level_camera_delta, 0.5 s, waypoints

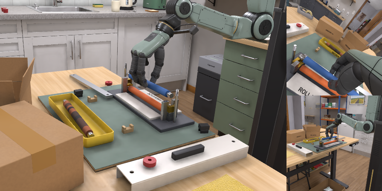R 33 318 962, 1 100 -2, -84 0 -53, 15, tips 20 39 148, 31 74 150, 8 74 149, -13 51 68. Base. Camera 421, 2 36 93, 100 -5 0

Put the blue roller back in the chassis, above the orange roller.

R500510500500500500485t503528489i498485495m499486494r500499500 B500500500
